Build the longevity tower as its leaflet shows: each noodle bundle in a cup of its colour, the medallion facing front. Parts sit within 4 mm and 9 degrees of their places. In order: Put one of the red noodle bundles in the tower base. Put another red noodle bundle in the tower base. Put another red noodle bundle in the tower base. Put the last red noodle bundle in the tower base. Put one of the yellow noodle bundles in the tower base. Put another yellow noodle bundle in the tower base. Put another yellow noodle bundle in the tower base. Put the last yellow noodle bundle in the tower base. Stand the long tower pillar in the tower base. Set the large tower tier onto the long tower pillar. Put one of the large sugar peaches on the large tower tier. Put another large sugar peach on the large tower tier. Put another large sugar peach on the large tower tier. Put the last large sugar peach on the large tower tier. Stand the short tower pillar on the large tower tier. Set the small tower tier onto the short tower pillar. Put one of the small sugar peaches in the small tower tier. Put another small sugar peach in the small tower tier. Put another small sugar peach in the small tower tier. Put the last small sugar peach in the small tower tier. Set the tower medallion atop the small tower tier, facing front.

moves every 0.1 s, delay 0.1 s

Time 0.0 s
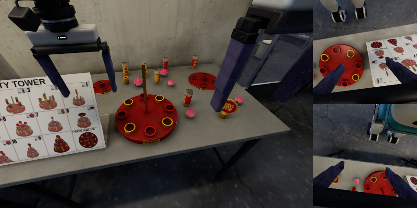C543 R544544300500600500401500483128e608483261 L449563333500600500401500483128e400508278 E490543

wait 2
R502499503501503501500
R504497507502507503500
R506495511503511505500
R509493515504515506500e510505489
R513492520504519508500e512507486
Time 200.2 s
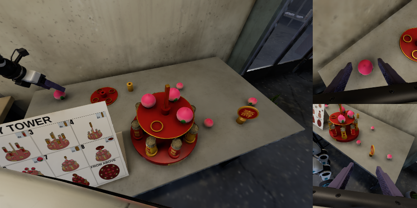C550 R639567287449572547567500574070e630527195 L365623383511589544597500477080e371545281 E512550

L500526500
L500518500500499500460
L500510500500500500460
L499504500500500500460
L500501500
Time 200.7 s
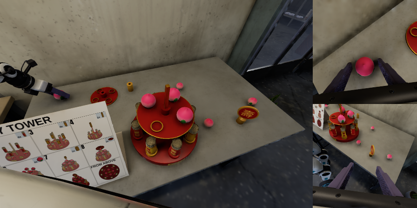C550 R639567287449572547567500574070e630527195 L364634383511589544597500477072e373550284 E512550

L501500500500500500460
L500500500500500500490
L500500500500500500490
L500500500500500500490
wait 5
L501488500
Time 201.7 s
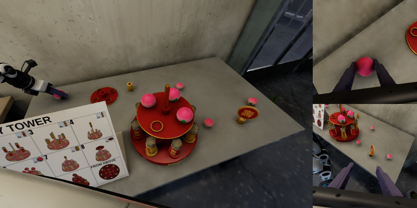C550 R639567287449572547567500574070e630527195 L364634383511589544597500477054e373550284 E512550

L505475499
L516466496500499500500
L530464494500498500500
L539468493500497500500
L544474492
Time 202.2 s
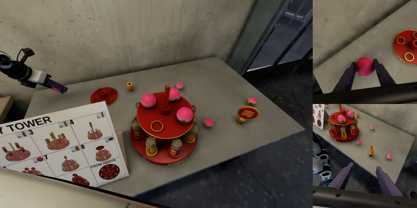C550 R639567287449572547567500574070e630527195 L374619381509589545598501479054e369544278 E512550

L547479492500498499500
L548482491500497499500
L548483491
L549484491499498499500
L549485490499498499500
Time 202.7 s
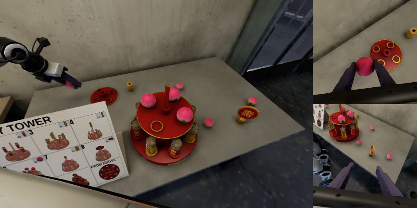C550 R639567287449572547567500574070e630527195 L400608376507589545599500484054e368541275 E512550

L549485490500498500500
L549484488500498500500e507498515
L549484486500498500500e509497517
L547484484500497500500e511499519
L546485482e512499520
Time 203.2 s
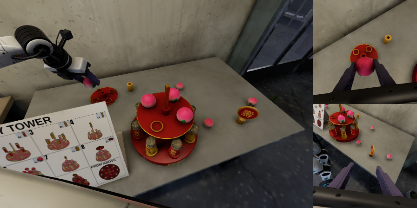C550 R639567287449572547567500574070e630528195 L427599368505589546599501488054e371541282 E512550

L545485480499498499500
L544484478499498499500
L543484475500498500500
L541485473500498500500
L540484471499498500500
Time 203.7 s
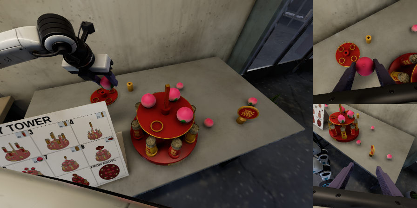C550 R639567287449572547567500574070e630527195 L452590356503589546600500493054e380540294 E512550

L539484469499498500500e526491526
L538485467500497500500
L537486466
L537485466499498500500e537482524
L537485466499497499500e539469520
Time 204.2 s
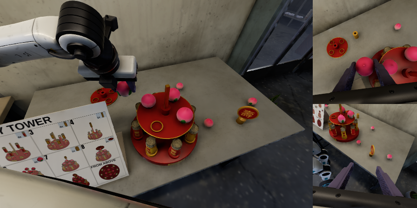C550 R639567287449572547567500574070e630527195 L473582337501589546600500497054e396536309 E512550

L537488465e543459514
L537492464499498500500e546454509
L537500465499497500500e551463507
L535509467e552481506
L526519475500499499500e541500506
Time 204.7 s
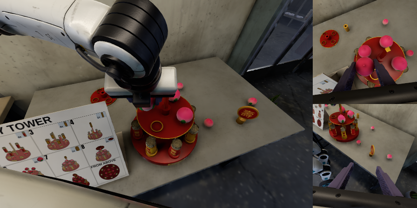C550 R639567287449572547567500574070e630527195 L493578318498589546600501502054e422516316 E512550

L516526485500498499500
L507525493
L502519497
L501510499
hold
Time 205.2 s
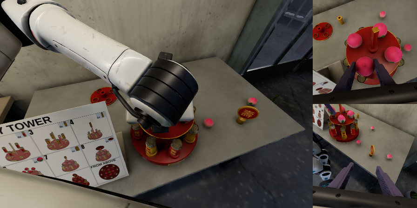C550 R639567287449572547567500574070e630527195 L500590312498589546600500504054e437519319 E512550

L500500500
hold
L500500500
L500504500
L499508500499500500500
L499509500
L499509500
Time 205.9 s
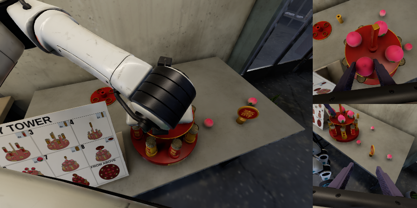C550 R639567287449572547567500574070e630527195 L500592312498589545600500504054e437521319 E512550

L500508500
L500505500
L500502500
hold
hold
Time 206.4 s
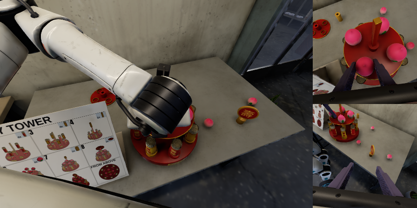C550 R639567287449572547567500574070e630527195 L499595312498589545600500504054e437523320 E512550

L500500500500500500517
hold
hold
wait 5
L500488501
L499475501
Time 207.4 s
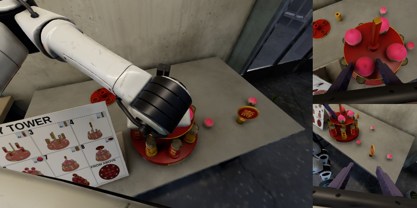C550 R639567287449572547567500574070e630527195 L499595312498589545600500504071e437523320 E512550

L496463504
L491457508500500500490
L480465516
L471478525500501500500
L465494530e451505489
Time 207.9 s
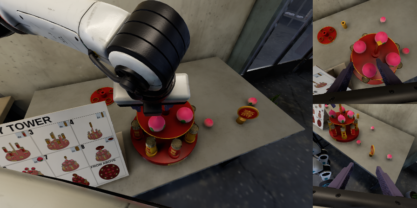C550 R639567287448572547567500574070e630527195 L495577316498589545600500504071e427514317 E512550

L463508531
L465516532
L467520532
L469521533501501501500
L472522535
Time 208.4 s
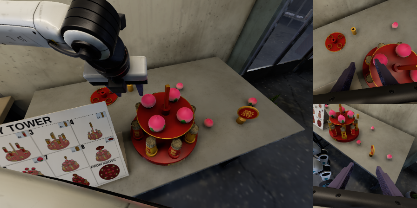C550 R639567287448572547567500574070e630527195 L476581333499590545600499503061e401522310 E512550

L476523537
L479523540
L483523542e491510495
L488522543501501499500e498507499
L492521544
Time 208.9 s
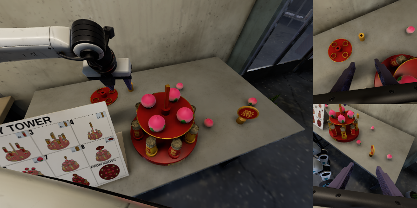C550 R639567287449572547567500574070e630527195 L463594355499589545600500502061e391531305 E512550

L496522545
L500522545501501500500
L502521545
L502521545
L503522544
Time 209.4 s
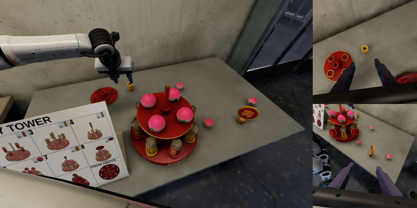C550 R639567287449572547567500574070e630527195 L460606380500589545600500500061e397536309 E512550

L503521539
L503518531501501499500
L504516519
L504515509e511504505
L503508504501500500500e504501501
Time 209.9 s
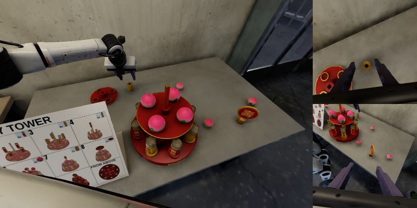C550 R639567287449572547567500574070e630527195 L460618398500589545600500500061e409543315 E512550

Le502500501
L501500500
hold
L501502500
L501508500
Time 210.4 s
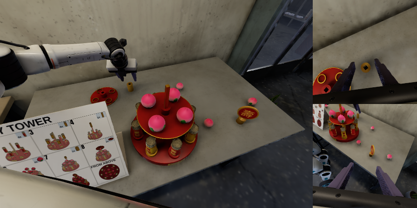C550 R639567287449572547567500574070e630527195 L461620399500589546600500499061e410543316 E512550

L501516499
L500523499
L500524500
L500519500
L500513500500500500460
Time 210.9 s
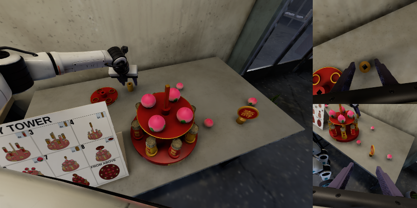C550 R639567287449572547567500574070e630527195 L461629399500589545600500500061e412548316 E512550

L500508500500500500460
L500504500500500500460
hold
L500500500500500500460
L500500500500500500467
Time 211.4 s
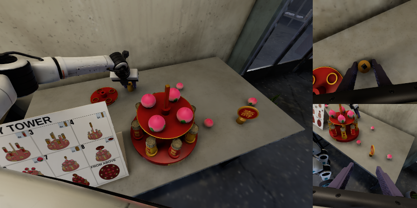C550 R639567287449572547567500574070e630527195 L461633399500589545600500500033e413550316 E512550

hold
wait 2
L500487500
L501473499
L503460496500501500500
L506453492500503500500
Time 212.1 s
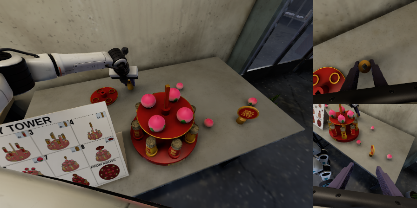C550 R639567287449572547567500574070e630527195 L461627399500589546600500500032e411547316 E512550

L508451486499503500500
Re500500500 L512453481499503500500e492476497
L516457477500503500500e495477498
L519461472499502500500
L521464469499502500500
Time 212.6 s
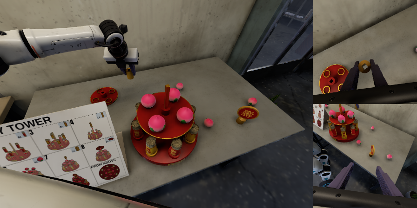C550 R639567287448572547567500574070e630527195 L467602390503589546600500494032e406535314 E512550

L523467467499503500500
L524469465499503500500
L525471463499503500500
L526472462500503500500
L526473462500502500500
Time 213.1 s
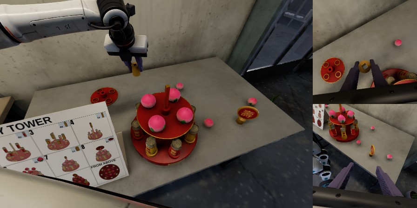C550 R639567287448572547567500574070e630527195 L479583372506589545599499489032e406526313 E512550

L526474462499502500500e515480502
L526474462499503500500
L526473462499503500500
L526473462499503500500
L526474463499503500500
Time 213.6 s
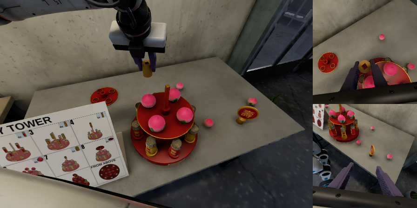C550 R639567287449572547567500574070e630527195 L493568350508589545599499484032e414516314 E512550

L525476463500503500500
L523479466500502500500
L519485472499502500500
L513495481
L508504489
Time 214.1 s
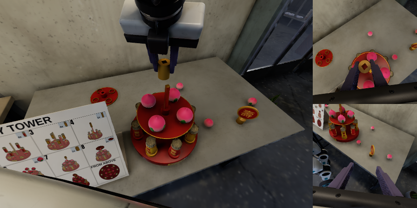C550 R639567287449572547567500574070e630527195 L506556331510589545598500479032e426507314 E512550

L504505495500501500500
hold
hold
hold
L499506501
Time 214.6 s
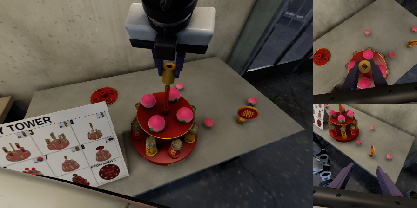C550 R639567287449572547567500574070e630527195 L508557328510589544598500478032e429506314 E512550

L499512501500499500500
L500512501
L501510500
L500509500
L500507500
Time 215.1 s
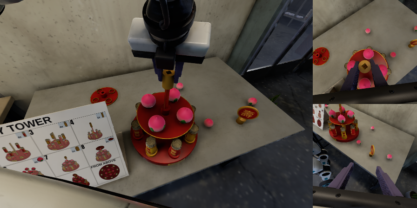C550 R639567287449572547567500574070e630527195 L508562328510589544598500479032e429509315 E512550

L500504500
hold
hold
hold
L500507500
L500517500
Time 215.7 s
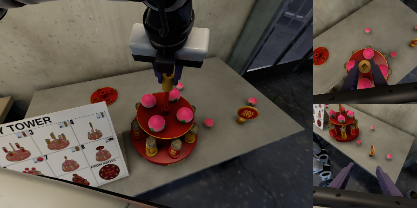C550 R639567287449572547567500574070e630527195 L508564328510589544598500479032e429510315 E512550

L500525500e500508503
L500530500
L500533500
L500532500500501500500
L500526500
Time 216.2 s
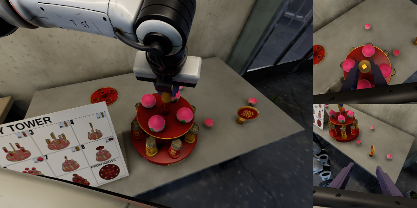C550 R639567287449572547567500574070e630527195 L508578328509589544598500479032e429515317 E512550

L500519500
L500511500
L499506500
L500502500
hold
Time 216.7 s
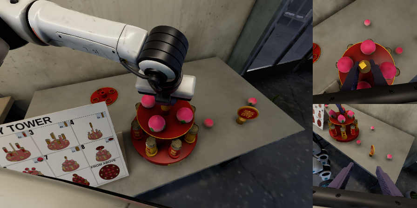C550 R639567287449572547567500574070e630527195 L508587328510589544598500478032e429520319 E512550

hold
L500500500500500500517
hold
hold
hold
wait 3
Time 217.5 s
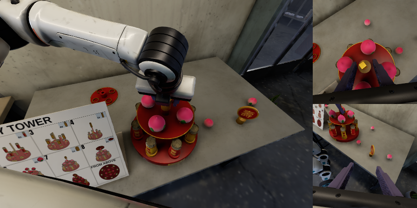C550 R639567287449572547567500574070e630527195 L508588328510589544598500478049e430521319 E512550

hold
L500488500
L500474500
L499462501500499500500
L498454501500498500511
L495450503500498500500e496474490
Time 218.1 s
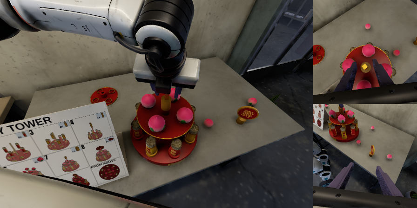C550 R639567287449572547567500574070e630527195 L508574328510589545598500479049e429516317 E512550

L491452506500498501500
L480462513
L470476520500499500500
L464495524500498500500
L462512526500498500500
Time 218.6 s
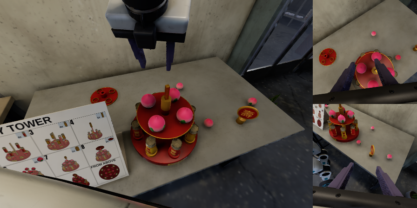C550 R639567287448572547567500574070e630527195 L497554335508589545598500482060e420507312 E512550

L463524525500498500500
L465529523501498500500
L466531522501498500500
L467531522500498500500
L467531522500498501500e474518488
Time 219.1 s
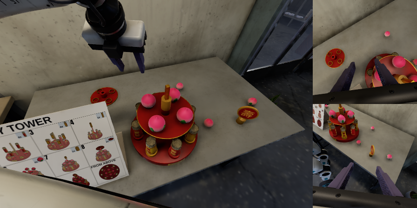C550 R639567287448572547567500574070e630527195 L477569349507589545599500486060e401519309 E512550

L466531522500498501500e477516487
L466531522500498500500e478516486
L467531522
L467530522501498500500
L467531522
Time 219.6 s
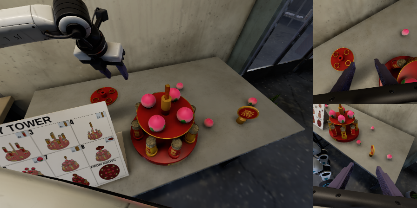C550 R639567287449572547567500574070e630527195 L459586362505589545599500489060e388528301 E512550

L467531522500498500500
L466531522500498500500
L466531522500498500500
L467531521501498500500
L468531521501498500500
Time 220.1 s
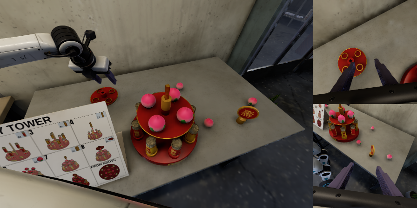C550 R639567287449572547567500574070e630527195 L440604374503589545600500493060e381536296 E512550

L468531521
L472529518500499500500e500505500
L478526514
L488520509501499500500
L495517504
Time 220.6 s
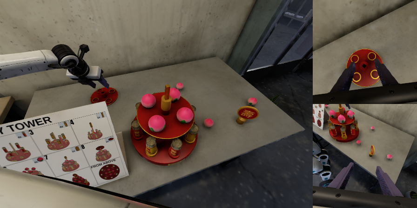C550 R639567287449572547567500574070e630527195 L425620384502589545600500495060e380541295 E512550

L498509502
hold
hold
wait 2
L500511500
L500522500
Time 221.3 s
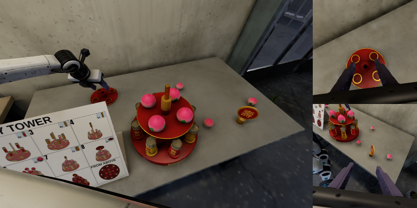C550 R639567287449572547567500574070e630527195 L424623385502589546600500495060e381542295 E512550

L500523500
L500517500500500500460
L500510499500500500460
L500504500500500500460
hold
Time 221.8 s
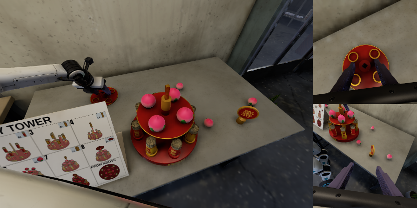C550 R639567287449572547567500574070e630527195 L424633385502589545600500495060e382546297 E512550

L500500500500500500460
L500500500500500500465
hold
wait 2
L501488499
L503474498500501500500
